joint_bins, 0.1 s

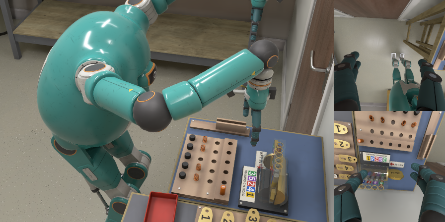R joints 125 75 -77 87 110 -102 -57, 527 -266 169, 1 2 -100, -17 98 2, 97, tips 0 -58 146, 12 55 147, -12 56 147. L joints 129 72 -75 91 -67 107 -38, 495 223 203, 0 0 -100, 0 -100 0, 126, tips 0 75 145, 12 -74 147, -12 -74 147. Torso joints 414. Base. Camera 492 -1180 974, -17 74 -65, 98 22 0

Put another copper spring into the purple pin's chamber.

127 131 130 140 130 129 135 165 128 129 128 128 125 128 128 125 128 128 128 128 128 128 128 128 255 128 128 128 128 128 128 128 128 128 128 128 128 128
